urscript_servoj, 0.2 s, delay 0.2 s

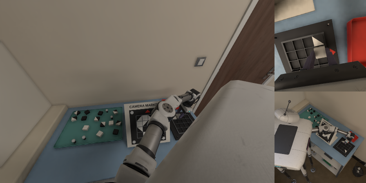R joints 63 89 108 36 -99 -89 -155, 388 -652 53, 11 18 -98, 84 -55 0, 35. Torso joints 672. Base. Head -40 37. Camera 236 -56 678, 61 -52 -60, -65 -76 0
servoj([1.0948, 1.5512, 1.8880, 0.6278, -1.7321, -1.5619, -2.6976])
rq_move(174)
set_torso([0.672])
set_base([0.000, 0.000, 0.0000])
set_head([-0.7059, 0.6446])

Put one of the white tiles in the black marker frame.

servoj([1.1029, 1.5268, 1.8866, 0.6102, -1.7174, -1.5456, -2.6930])
rq_move(255)
